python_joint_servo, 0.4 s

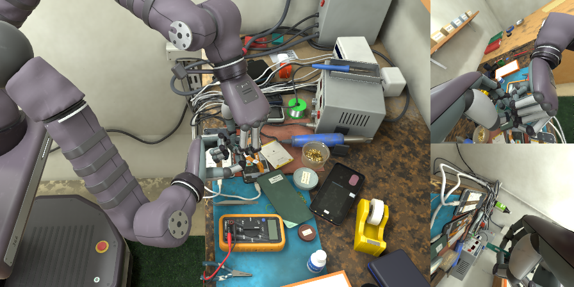R joints -46 61 -60 118 -53 -95 -50, 681 -26 928, 90 42 -15, -42 91 0, 0, tips 17 30 121, 17 52 123, 7 35 69, -9 29 61, -22 34 55. L joints -7 41 27 78 -20 43 -27, 673 -31 958, 1 0 -100, -50 86 0, 4, tips 15 -32 139, 24 -50 140, 6 -52 140, -9 -29 61, -22 -33 54. Torso joints 422. Camera 605 -506 1549, 3 63 -78, 100 -4 1
right.servo_j([-0.799, 1.068, -1.050, 2.059, -0.920, -1.662, -0.881])
right.gripper.move(0.000)
right.move_thumb(0.017, 0.030, 0.121)
right.move_index(0.017, 0.052, 0.123)
right.move_middle(0.007, 0.035, 0.069)
right.move_ring(-0.009, 0.029, 0.061)
right.move_little(-0.022, 0.034, 0.055)
left.servo_j([-0.116, 0.719, 0.467, 1.360, -0.343, 0.754, -0.476])
left.gripper.move(0.004)
left.move_thumb(0.015, -0.032, 0.139)
left.move_index(0.024, -0.050, 0.140)
left.move_middle(0.006, -0.052, 0.140)
left.move_ring(-0.009, -0.029, 0.061)
left.move_little(-0.022, -0.033, 0.054)
torso.move(0.422)

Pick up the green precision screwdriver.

right.gripper.move(0.004)
right.move_thumb(0.017, 0.025, 0.122)
right.move_index(0.017, 0.057, 0.123)
left.gripper.move(0.000)
left.move_thumb(0.016, -0.041, 0.137)
left.move_index(0.023, -0.046, 0.138)
left.move_middle(0.006, -0.048, 0.138)
left.move_little(-0.022, -0.033, 0.055)
